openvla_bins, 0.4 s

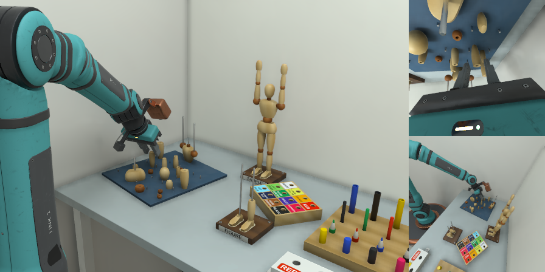R -172 49 1337, 24 60 77, -90 -16 41, 32. Camera 577, 2 -94 -34

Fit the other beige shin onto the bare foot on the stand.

128 136 131 128 128 128 74
